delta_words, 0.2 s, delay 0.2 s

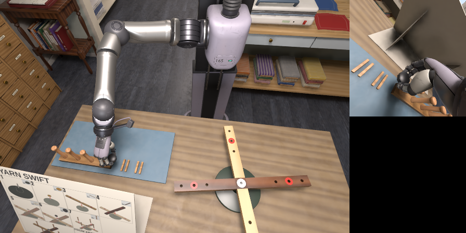R -269 659 267, 0 100 0, -26 0 -97, 23, tips 12 20 104, 20 57 105, 3 55 105, -8 36 47. Base. Camera 756, -4 83 56, 100 5 0

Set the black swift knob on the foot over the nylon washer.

R up 53 tipaway 0 close 16t506540480i497476491m501481491r500500500 B500500500
